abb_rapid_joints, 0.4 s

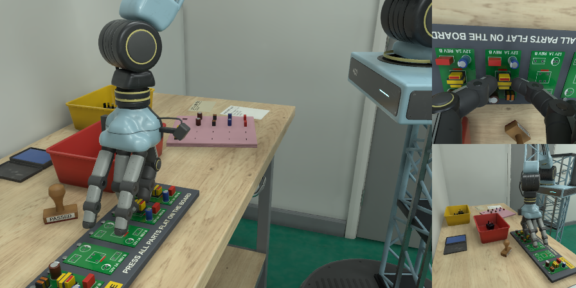R joints -13 45 18 102 -16 33 -33, 670 318 51, 1 8 -100, 31 95 8, 18, tips 0 -21 176, 30 106 171, 0 20 178, -30 106 171. Torso joints 562. Camera 508 962 431, 2 -92 -39, -100 -2 0
MoveAbsJ [-13.0,45.2,17.6,101.5,-16.4,33.0,-32.8], vmax, fine, tool0;
g_MoveTo 18.0;
Set_thumb [0.0,-21.3,175.7];
Set_index [30.3,105.6,170.8];
Set_middle [0.0,20.0,178.1];
Set_ring [-30.3,105.8,170.7];
Set_torso [562.1];

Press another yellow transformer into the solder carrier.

MoveAbsJ [-13.1,45.6,17.4,101.6,-16.6,32.5,-32.8], vmax, fine, tool0;
g_MoveTo 3.5;
Set_thumb [0.0,-16.9,174.9];
Set_index [30.3,105.9,170.2];
Set_middle [0.0,14.3,176.6];
Set_ring [-30.3,106.3,170.0];
